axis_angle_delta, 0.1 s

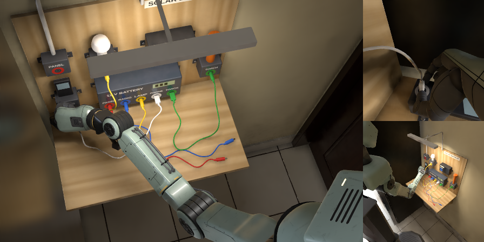R 846 71 1001, 74 -28 -61, 38 93 3, 11, tips 23 34 129, 25 74 131, 8 54 76, -13 51 67. Base. Camera 134 317 2405, 29 -32 -90, -64 -76 7

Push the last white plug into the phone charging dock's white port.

position: -0.3 0.1 -0.1; rotation: -0.01 1.00 0.02 0.4; gripper: 0.8; thumb: 0.0 0.3 0.0; index: -0.1 0.1 0.0; middle: 0.0 -0.2 1.0; ring: 0.0 -0.1 0.7
